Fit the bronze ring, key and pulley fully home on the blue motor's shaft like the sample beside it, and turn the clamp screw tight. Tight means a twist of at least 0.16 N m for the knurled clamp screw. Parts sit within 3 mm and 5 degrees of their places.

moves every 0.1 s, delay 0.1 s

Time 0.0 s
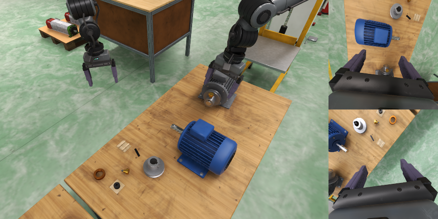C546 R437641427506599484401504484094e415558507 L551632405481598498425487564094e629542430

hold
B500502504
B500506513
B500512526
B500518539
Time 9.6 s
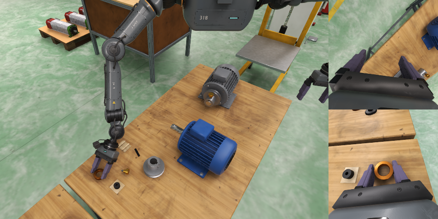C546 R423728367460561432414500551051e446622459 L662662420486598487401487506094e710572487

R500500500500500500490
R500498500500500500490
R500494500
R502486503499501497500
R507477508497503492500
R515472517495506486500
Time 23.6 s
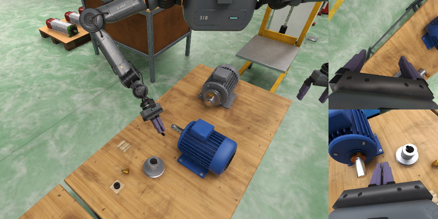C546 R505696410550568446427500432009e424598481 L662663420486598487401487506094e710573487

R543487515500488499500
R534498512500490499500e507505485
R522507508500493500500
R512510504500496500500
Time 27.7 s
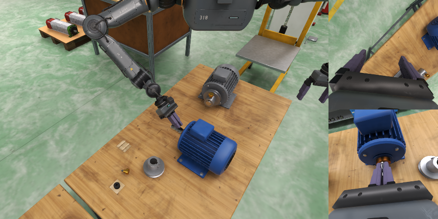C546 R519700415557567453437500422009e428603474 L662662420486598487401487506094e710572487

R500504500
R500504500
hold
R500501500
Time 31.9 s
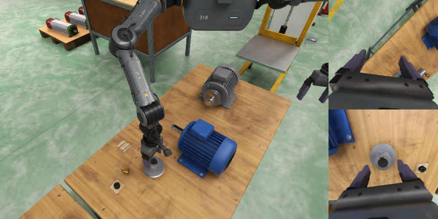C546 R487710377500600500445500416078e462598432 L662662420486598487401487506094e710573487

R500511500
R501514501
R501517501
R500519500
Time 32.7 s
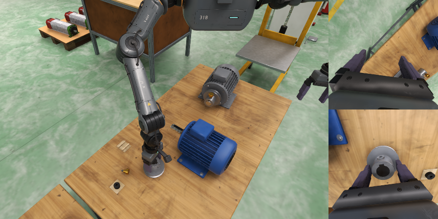C546 R487722377500600500445500416070e469606432 L662662420486598487401487506094e710572487

R500503500
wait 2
R500500500500500500460
R500500500500500500460
R500500500500500500460
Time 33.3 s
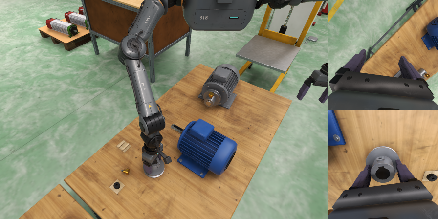C546 R487723377500600500445500416070e469606432 L662662420486598487401487506094e710572487

hold
R500500500500500500460
R499500500500500500490
R499499500500500500490
R499496500500500500490
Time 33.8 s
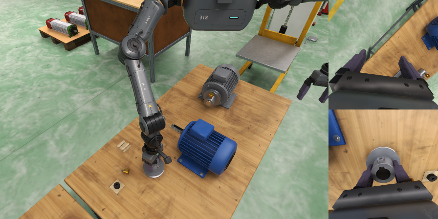C546 R487723377500600500445500416055e469606432 L662662420486598487401487506094e710573487

R500491500
R500481501497500497500
R501473504495500494500
R499470513492501489500
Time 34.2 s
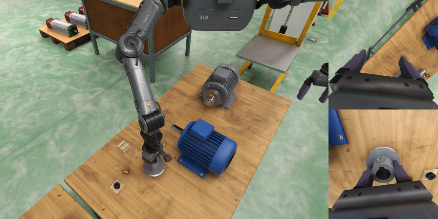C546 R487718378503600497445499416055e460601435 L662662420486598487401487506094e710572487

R501471520488501484500
R500478530485502480500
R501485536484502477500
R501491540483501476500
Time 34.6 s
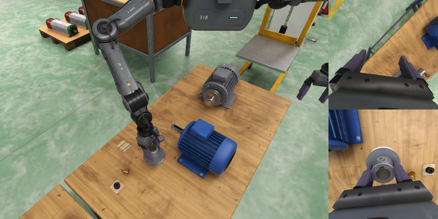C546 R487708388527594478443497418055e434597458 L662662420486598487401487506094e710573487

R502493539483501476500
R501496541483502476500
R501499541483502476500
R502501542483501476500
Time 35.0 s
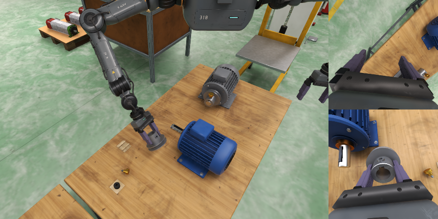C546 R488706408558566453439497421055e424599481 L662663420486598487401487506094e710573487

R503501541483501476500
R505502541483501476500
R509503539484500477500e517546508
R515503530485500479500
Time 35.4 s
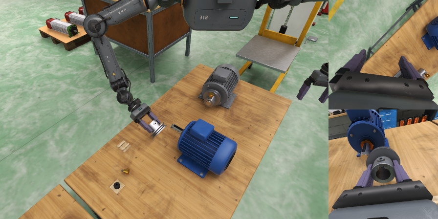C546 R490707423573533441438499422055e427613488 L662663420486598487401487506094e710573487

R520502519486501481500
R522501508489501485500
R520501500493500490500
R513499494496500495500
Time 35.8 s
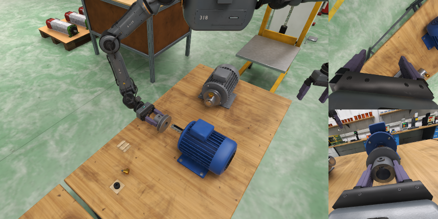C546 R499708431578503437437500422055e439632491 L662662420486598487401487506094e710573487

R506498494
R502498497
hold
hold
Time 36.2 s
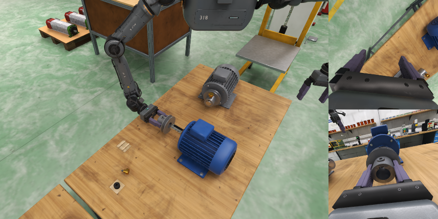C546 R501708429578501437437500422055e440633491 L662662420486598487401487506094e710573487

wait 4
R501499499
R502498498
R505498496
R506498494499500499500
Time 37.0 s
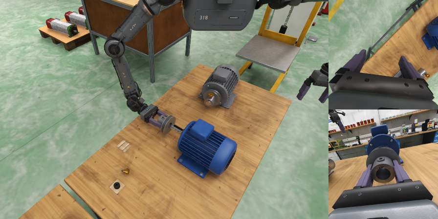C546 R502708429578501437437500422055e440633490 L662662420486598487401487506094e710573487

R508498493
R509498493
R511498492
R513499489
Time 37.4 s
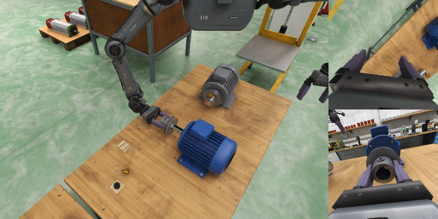C546 R505708426578500437437500422055e442634488 L662663420486598487401487506094e710573487

R515499488499500499500
R516499487
R516499486
R516499487
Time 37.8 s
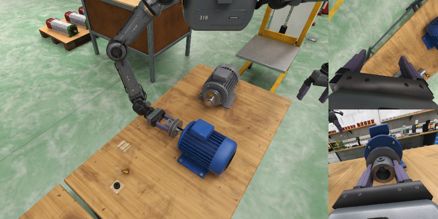C546 R512708421578499437437500422055e444636485 L662663420486598487401487506094e710573487

R513499489
R509499492
R505499495
R502499497
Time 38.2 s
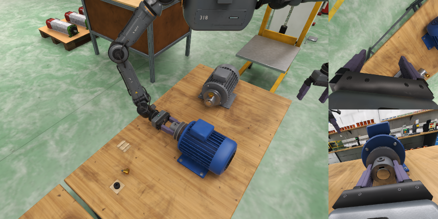C546 R517708417578499437437500422055e446637483 L662663420486598487401487506094e710573487

hold
hold
R500499499
hold
hold
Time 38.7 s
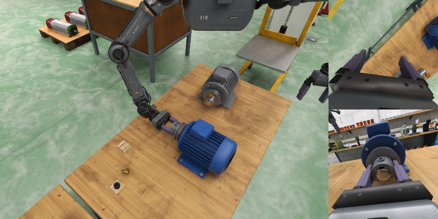C546 R517708417578499437437500422055e446637483 L662663420486598487401487506094e710573487

hold
hold
hold
hold
hold
R500500499500500500515
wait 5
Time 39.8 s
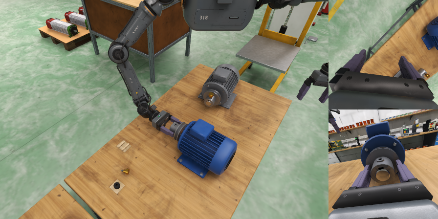C546 R517708416578499437437500422070e446637483 L662662420486598487401487506094e710573487

R499500502
R497500503
R492500506
R483500513501500501500
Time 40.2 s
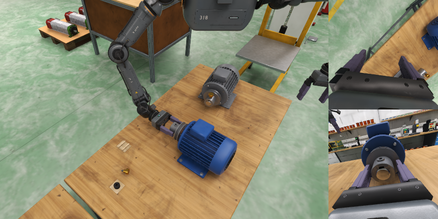C546 R516708418578499437437500422070e445636484 L662662420486598487401487506094e710573487

R474500520502499504500
R465499520504498510500
R459498512506498516500
R455497495508497522500
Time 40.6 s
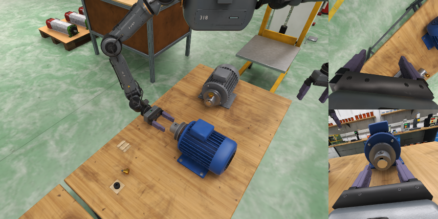C546 R501707425578514439439496421070e434624486 L662663420486598487401487506094e710573487

R456496480510495525500
R459496465511493527500
R462498457512492527500
R464500451513492527500
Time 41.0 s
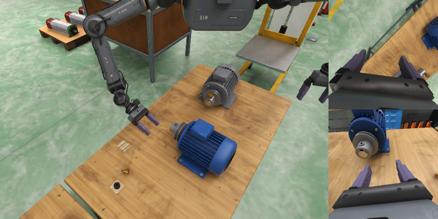C546 R483706412570553451450487414070e424601482 L662663420486598487401487506094e710573487

R466503449513491527500
R468506447513491527500
R470509447514490527500e530490436
R474513449514490525500
